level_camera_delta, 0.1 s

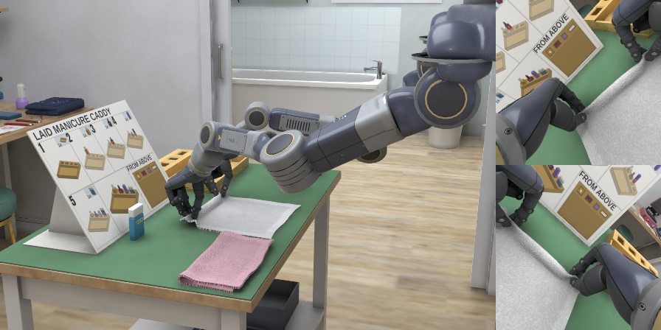R -88 530 1630, 2 100 -4, -99 2 17, 0, tips 15 31 124, 24 45 124, 7 46 124, -10 41 57, -22 41 52. L -148 532 1473, 4 100 2, 84 -2 -54, 1, tips 14 -30 124, 19 -47 124, 6 -45 124, -10 -41 57, -22 -41 52. Base. Camera 556, 0 27 96, 100 1 0

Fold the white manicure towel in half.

R513474495500500500500t502523492i496493497m497492495r500501499l500500500 L513474495500500500499t503477493i501510496m500508495r499498499l500500500 B500500500
